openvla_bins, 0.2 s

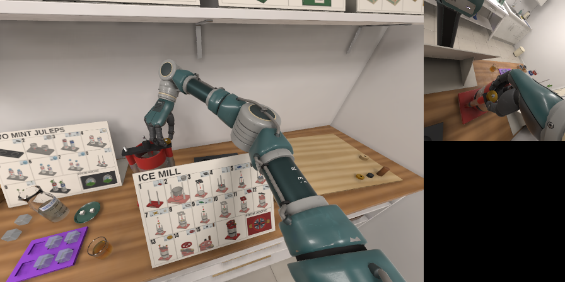R -163 -4 506, -1 80 60, -45 54 -71, 24, tips 15 26 125, 24 65 126, 6 66 125, -10 40 66, -22 39 59. Base. Head -14 37. Camera 570, 0 -79 -61

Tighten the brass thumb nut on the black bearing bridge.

129 127 128 128 128 128 21 129 136 125 127 124 127 128 126 127 128 128 126 129 128 127 128 128 128 128 128
